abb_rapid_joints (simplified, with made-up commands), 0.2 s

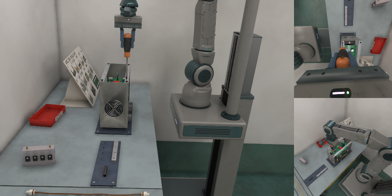R joints -15 -3 3 102 0 81 -77, 413 109 416, 0 0 -100, 100 6 0, 31. Torso joints 505. Base. Camera 388 1250 639, -6 -92 -38, -100 4 6
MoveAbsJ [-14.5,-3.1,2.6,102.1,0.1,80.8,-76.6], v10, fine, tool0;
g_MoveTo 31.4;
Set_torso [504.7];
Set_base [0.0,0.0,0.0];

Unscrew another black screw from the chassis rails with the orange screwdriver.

MoveAbsJ [-13.6,-3.2,3.4,102.2,0.1,80.9,-52.1], v20, fine, tool0;
g_MoveTo 21.7;
